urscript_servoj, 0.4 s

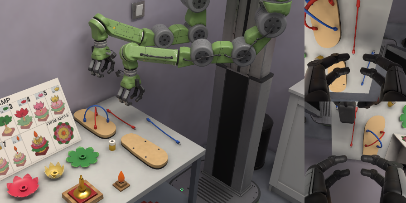R joints 28 -6 81 38 118 151 82, 480 -402 219, -1 3 -100, 99 14 0, 29, tips 18 -25 131, 18 20 131, -18 20 131, -18 -20 131. L joints -49 33 40 21 141 116 -167, 455 -230 134, 0 2 -100, -100 -4 0, 27, tips 18 23 131, 18 -20 131, -18 -20 131, -18 20 131. Torso joints 775. Base. Camera 1553 953 1133, -62 -59 -52, -70 71 3
servoj([0.4819, -0.0986, 1.4138, 0.6600, 2.0670, 2.6417, 1.4258]) # right
rq_move(197) # right
set_thumb([0.018, -0.025, 0.131]) # right
set_index([0.018, 0.020, 0.131]) # right
set_middle([-0.018, 0.020, 0.131]) # right
set_ring([-0.018, -0.020, 0.131]) # right
servoj([-0.8558, 0.5723, 0.7002, 0.3596, 2.4603, 2.0185, -2.9219]) # left
rq_move(200) # left
set_thumb([0.018, 0.023, 0.131]) # left
set_index([0.018, -0.020, 0.131]) # left
set_middle([-0.018, -0.020, 0.131]) # left
set_ring([-0.018, 0.020, 0.131]) # left
set_torso([0.775])
set_base([0.000, 0.000, 0.0000])

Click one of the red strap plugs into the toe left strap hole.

servoj([0.4722, 0.0081, 1.2752, 0.7185, 2.0321, 2.6563, 1.6856]) # right
rq_move(211) # right
set_thumb([0.018, -0.020, 0.130]) # right
set_index([0.018, 0.016, 0.129]) # right
set_middle([-0.018, 0.016, 0.129]) # right
set_ring([-0.018, -0.016, 0.129]) # right
servoj([-0.8625, 0.6158, 0.6504, 0.3473, 2.4946, 1.9661, -2.9742]) # left
rq_move(219) # left
set_thumb([0.018, 0.019, 0.129]) # left
set_index([0.018, -0.012, 0.128]) # left
set_middle([-0.018, -0.012, 0.128]) # left
set_ring([-0.018, 0.012, 0.128]) # left
set_base([0.000, 0.000, 0.0001])
